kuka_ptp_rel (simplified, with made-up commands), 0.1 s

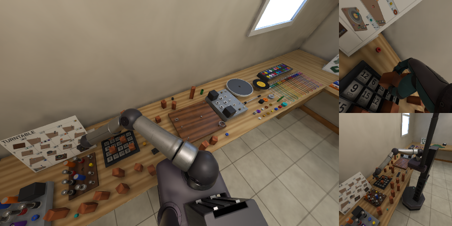R joints -43 85 42 52 81 -65 -97, 480 519 106, 10 -30 -95, 96 28 1, 35, tips 15 20 124, 24 69 125, 6 69 125, -10 42 57, -22 42 51. Torso joints 850. Base. Camera 13 141 925, 56 -13 -82, -23 -97 0

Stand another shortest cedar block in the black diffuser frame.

PTP_REL {A1 -0.17, A2 0.17, A3 -0.02, A4 -0.28, A5 0.02, A6 -0.12, A7 -0.09}
GRIP(19.7)
